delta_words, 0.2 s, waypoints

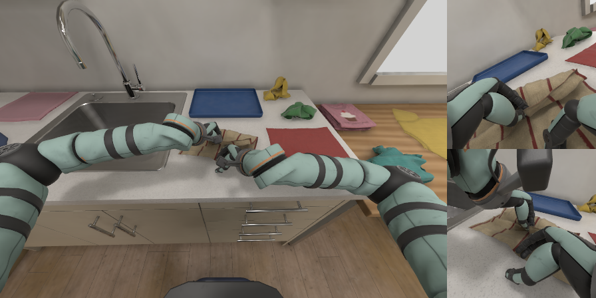R -14 367 277, -57 82 6, 10 -1 99, 30, tips 13 18 105, 18 61 106, 4 60 105. L -11 363 370, 42 90 11, -7 15 -99, 0, tips 6 -41 101, 17 -39 103, 4 -48 107. Base. Head 0 35. Camera 1294, 0 73 68, 100 0 0

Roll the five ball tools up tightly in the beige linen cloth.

R down 3 tipaway 0 open 1t500500500i500499500m500500501 L down 1 away 2t508493498i500502499m500508496 B500500500
